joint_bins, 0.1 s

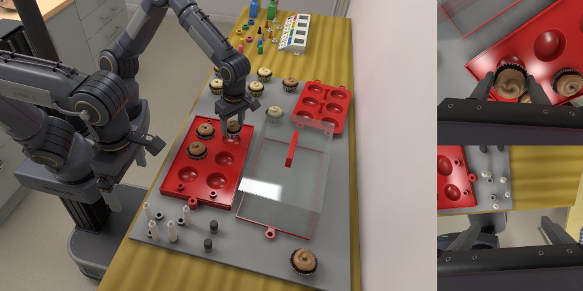R joints -10 1 -13 90 -20 88 -2, 379 -328 263, 0 0 -100, 0 -100 0, 110. L joints -19 40 1 84 -22 64 -7, 512 81 88, 0 0 -100, -62 -79 0, 59. Torso joints 510. Base. Camera 665 -670 800, -18 67 -72, 97 26 0

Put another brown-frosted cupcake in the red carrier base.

128 128 128 128 128 128 128 255 128 128 128 129 128 127 128 136 128 128 128 128
